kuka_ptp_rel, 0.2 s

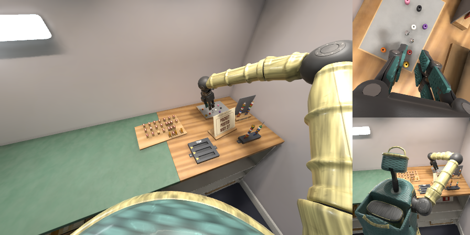R joints 115 19 45 86 95 67 -68, 893 -146 113, 25 -32 -91, -78 -62 1, 27. Torso joints 664. Base. Camera 133 11 668, 73 10 -68, 14 -99 0

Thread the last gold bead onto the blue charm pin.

PTP_REL {A1 -1.69, A2 -0.33, A3 -0.71, A4 -0.19, A5 -1.31, A6 -1.42, A7 1.22}
